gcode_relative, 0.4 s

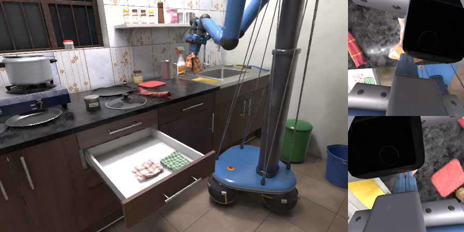R 518 49 1046, -9 29 -95, 44 87 23, 3. L 450 84 1047, 26 11 -96, -44 -87 -22, 3. Base. Camera -480 1299 1182, 64 -67 -37, -73 -68 -4

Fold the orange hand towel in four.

T1 G91 G1 X12.1 Y-18.9 Z-10.1 A3.4 B4.1 C-11.7 S2.6
T2 G91 G1 X23.7 Y-5.7 Z-2.3 A2.9 B2.2 C-12.3 S4.2
